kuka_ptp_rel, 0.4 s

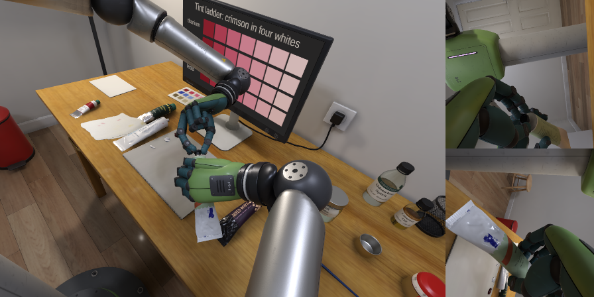R joints 41 29 -48 90 105 -87 -142, 451 -15 166, 17 75 -64, -98 19 -4, 30, tips 13 26 125, 21 70 125, 5 71 125, -13 69 122, -28 69 109. L joints 77 23 -106 59 -20 102 -2, 463 45 200, -31 -84 -44, 95 -24 -20, 12, tips 15 -32 124, 24 -61 125, 6 -58 125, -10 -43 56, -22 -42 51. Camera 324 -261 520, 41 61 -68, 89 -44 13

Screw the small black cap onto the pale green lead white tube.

R: GRIP(14.7)
R: SET_thumb({thumb_x 0.5, thumb_y 2.4, thumb_z -0.7})
R: SET_index({index_x 0.2, index_y -2.0, index_z -0.3})
R: SET_middle({middle_x -0.2, middle_y -2.5, middle_z 1.0})
R: SET_little({little_x -0.1, little_y -2.9, little_z 0.0})
L: PTP_REL {A1 0.03, A2 -0.02, A3 -0.05, A4 0.00, A5 0.04, A6 -0.02, A7 -0.01}
L: GRIP(26.0)
L: SET_thumb({thumb_x 0.0, thumb_y 8.6, thumb_z 0.4})
L: SET_index({index_x -0.1, index_y -6.3, index_z 0.0})
L: SET_middle({middle_x 0.0, middle_y -7.5, middle_z 0.1})
L: SET_ring({ring_x 0.5, ring_y 0.0, ring_z 2.6})
L: SET_little({little_x -0.7, little_y 0.1, little_z 2.9})
